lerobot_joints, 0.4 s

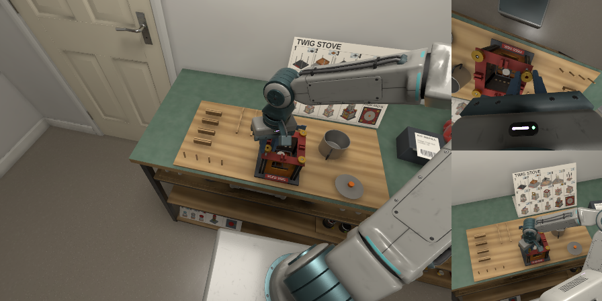R joints 48 42 86 128 -50 61 -135, 410 116 167, 0 0 -100, -37 93 0, 24. Torso joints 529. Camera -5 163 710, 57 11 -81, 19 -98 0
{"j1.pos": 47.9, "j2.pos": 42.1, "j3.pos": 86.2, "j4.pos": 127.5, "j5.pos": -50.0, "j6.pos": 60.8, "j7.pos": -134.6, "grip.pos": 22, "t1.pos": 528.8}

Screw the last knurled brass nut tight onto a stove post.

{"j1.pos": 47.5, "j2.pos": 42.2, "j3.pos": 85.7, "j4.pos": 127.7, "j5.pos": -50.6, "j6.pos": 60.6, "j7.pos": -134.7, "grip.pos": 17, "t1.pos": 528.8}
